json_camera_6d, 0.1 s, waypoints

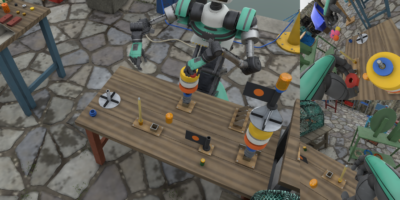R -38 -203 1649, 33 71 63, -36 71 -61, 39, tips 15 10 115, 15 84 116, 6 43 74, -10 40 66, -22 40 59. L 246 -150 1621, 2 67 74, 100 2 -5, 31, tips 16 -22 124, 23 -69 126, 6 -69 125, -10 -43 56, -22 -41 51. Base. Camera 1523, -2 -65 -76
{"right": {"position": [-0.038, -0.203, 1.649], "rotation": [0.875, 0.024, -0.484, -0.356, 0.708, -0.610], "gripper": 0.039, "thumb": [0.015, 0.010, 0.115], "index": [0.015, 0.084, 0.116], "middle": [0.006, 0.043, 0.074], "ring": [-0.010, 0.040, 0.066], "little": [-0.022, 0.040, 0.059]}, "left": {"position": [0.246, -0.150, 1.621], "rotation": [0.052, -0.744, 0.666, 0.998, 0.023, -0.052], "gripper": 0.031, "thumb": [0.016, -0.022, 0.124], "index": [0.023, -0.069, 0.126], "middle": [0.006, -0.069, 0.125], "ring": [-0.010, -0.043, 0.056], "little": [-0.022, -0.041, 0.051]}, "base": [0.000, 0.000, 0.000]}

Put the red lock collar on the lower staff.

{"right": {"position": [-0.038, -0.204, 1.649], "rotation": [0.876, 0.027, -0.482, -0.357, 0.708, -0.609], "gripper": 0.039, "thumb": [0.016, 0.010, 0.115], "index": [0.015, 0.084, 0.116], "middle": [0.006, 0.043, 0.074], "ring": [-0.010, 0.040, 0.066], "little": [-0.022, 0.040, 0.059]}, "left": {"position": [0.248, -0.195, 1.629], "rotation": [-0.070, -0.745, 0.664, 0.997, -0.071, 0.026], "gripper": 0.016, "thumb": [0.017, -0.044, 0.119], "index": [0.022, -0.057, 0.123], "middle": [0.006, -0.058, 0.122], "ring": [-0.010, -0.042, 0.056], "little": [-0.021, -0.041, 0.051]}, "base": [0.000, 0.000, 0.001]}
